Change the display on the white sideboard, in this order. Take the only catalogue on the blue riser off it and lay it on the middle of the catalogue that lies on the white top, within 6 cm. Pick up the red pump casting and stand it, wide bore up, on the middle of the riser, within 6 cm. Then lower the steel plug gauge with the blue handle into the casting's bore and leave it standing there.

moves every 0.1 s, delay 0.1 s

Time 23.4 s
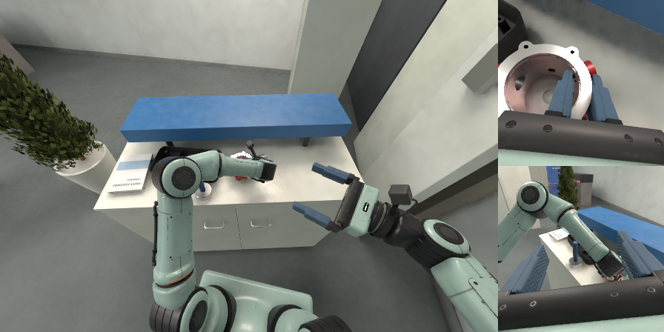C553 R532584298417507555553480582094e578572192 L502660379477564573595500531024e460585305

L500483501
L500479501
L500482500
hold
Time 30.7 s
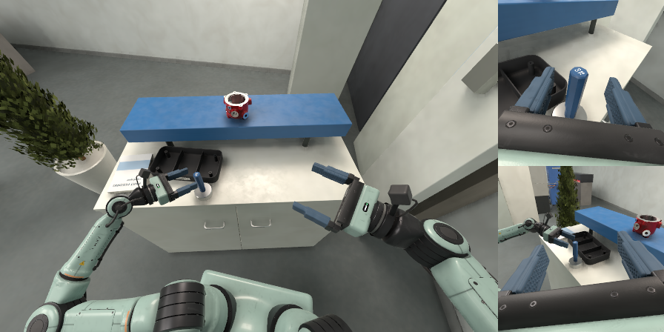C554 R532584298417507555553480582094e578572192 L447641340578522558559500420069e379648238

hold
hold
hold
hold
L504503504500499500500
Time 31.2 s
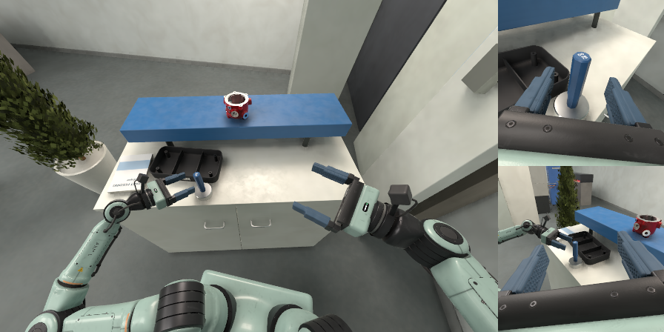C554 R532585298417507555553480582094e578572192 L445644338577524559561500420069e380650234

L509508509500497500500e498490504
L517514515499494500500e497484508
L522519519499492500500e496478513
L523519519500492500500
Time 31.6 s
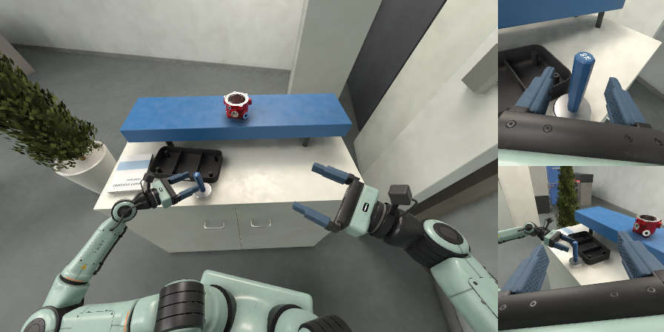C554 R532584298417507555553480582094e578572192 L449647342575525562564500423069e380647236

L520517517500494500500
L516513514
L512510512
L508506508500499500500
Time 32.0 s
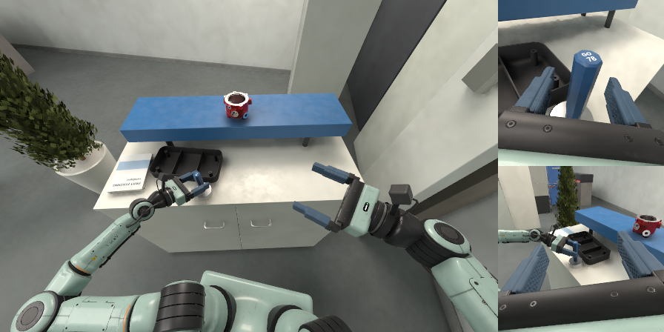C553 R532584298417507555553480582094e578572192 L456652347571525566568499427069e379640242

hold
hold
L500500500500500500460
L500501500500500500460
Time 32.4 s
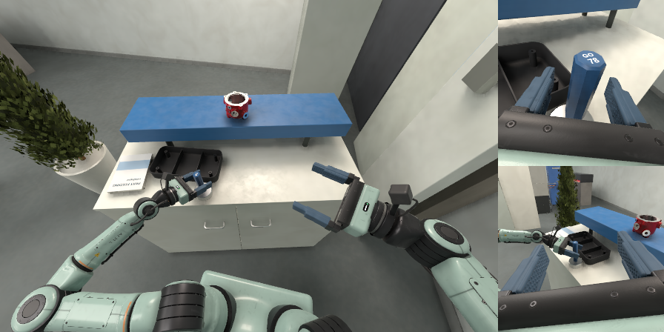C553 R532584298417507555553480582094e578572192 L457653349570524567569500428067e378638244

L500500500500500500460
L501500500500500500490
L500499500500500500490
L501492500500500500490
L501483500
L501474500
